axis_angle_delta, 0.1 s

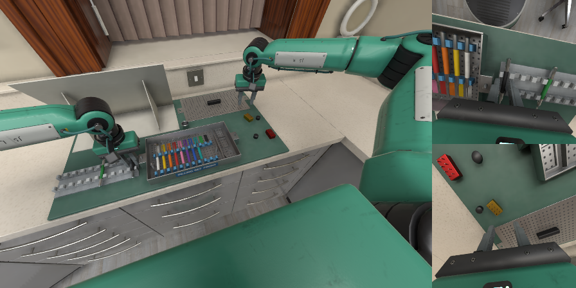R 635 -331 92, 12 -3 -99, 27 96 0, 42. L 498 163 45, 0 0 -100, 0 100 0, 20. Base. Camera 128 -24 502, 60 -20 -77, -31 -95 0

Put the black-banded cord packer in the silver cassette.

right position: 0.0 0.0 0.0
left position: 0.0 0.0 -0.6; rotation: -0.06 -0.98 -0.21 0.1
base: 0.0 0.0 0.0
